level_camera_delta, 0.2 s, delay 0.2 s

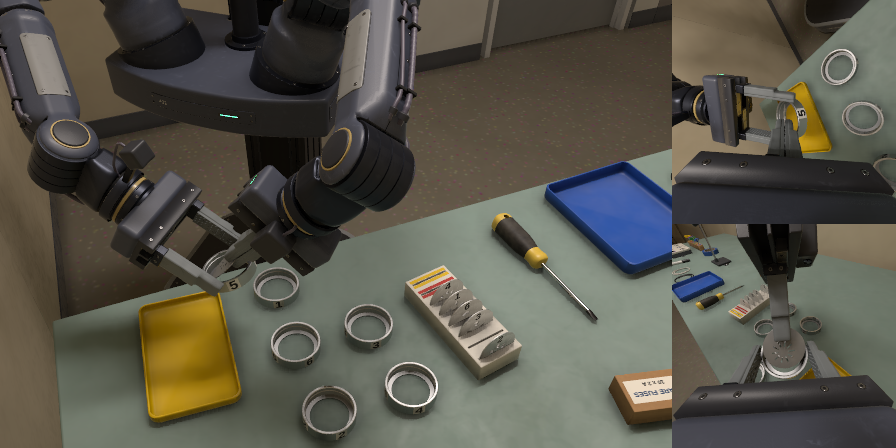R -135 541 527, 81 50 -29, -34 0 -94, 63. L -116 518 520, -64 73 23, 69 68 -25, 0. Camera 1491, 0 67 74, 100 1 0

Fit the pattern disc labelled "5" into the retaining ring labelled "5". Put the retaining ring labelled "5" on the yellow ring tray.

R500500500500500500490 L495506502500499500512
